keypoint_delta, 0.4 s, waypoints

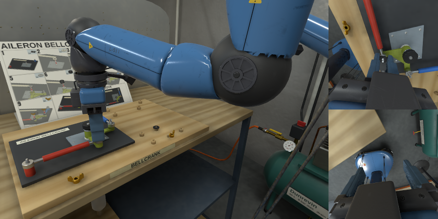R 386 177 706, 0 100 0, 94 0 35, 94. L -159 238 430, 0 100 0, -31 0 95, 19. Camera 308, 1 37 93, 100 -2 0

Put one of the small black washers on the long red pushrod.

R500500500 L500502500497500511505500487
